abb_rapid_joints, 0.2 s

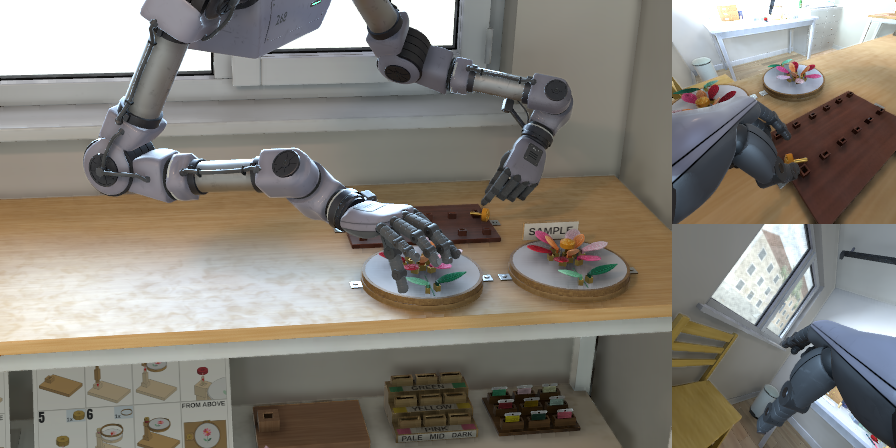R joints -32 2 134 137 28 -134, 406 -235 217, 67 -20 -71, 67 -25 70, 96, tips 15 -12 123, 26 105 124, 5 106 125, -16 106 122, -40 102 103. L joints 6 38 75 76 -105 -67, 299 428 68, -52 -9 -85, -30 95 9, 21, tips 15 -21 124, 23 -72 126, 5 -44 74, -11 -40 66, -27 -38 59. Torso joints 617. Base. Camera 897 -1605 930, -38 83 -41, 90 43 2
T_ROB_R: MoveAbsJ [-31.9,2.3,133.9,137.1,28.5,-133.9], vmax, fine, tool0;
T_ROB_R: g_MoveTo 96.0;
T_ROB_R: Set_thumb [15.0,-12.0,123.1];
T_ROB_R: Set_index [25.9,105.4,124.4];
T_ROB_R: Set_middle [5.0,106.3,125.3];
T_ROB_R: Set_ring [-16.1,106.2,121.7];
T_ROB_R: Set_little [-39.7,102.0,103.2];
T_ROB_L: MoveAbsJ [5.5,37.7,74.9,75.7,-104.9,-66.9], vmax, fine, tool0;
T_ROB_L: g_MoveTo 21.2;
T_ROB_L: Set_thumb [15.1,-21.4,124.0];
T_ROB_L: Set_index [22.7,-71.7,125.8];
T_ROB_L: Set_middle [5.0,-43.6,74.0];
T_ROB_L: Set_ring [-11.3,-40.1,66.0];
T_ROB_L: Set_little [-27.1,-37.7,59.4];
Set_torso [617.1];
Set_base [0.0,0.0,0.0];

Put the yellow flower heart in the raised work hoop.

T_ROB_L: MoveAbsJ [6.1,36.7,73.2,73.9,-104.5,-68.6], vmax, fine, tool0;
T_ROB_L: g_MoveTo 21.3;
T_ROB_L: Set_thumb [15.1,-20.8,124.0];
T_ROB_L: Set_index [22.9,-71.8,125.8];
T_ROB_L: Set_middle [5.0,-43.6,74.2];
T_ROB_L: Set_ring [-11.4,-40.3,65.8];
T_ROB_L: Set_little [-27.3,-37.8,59.2];
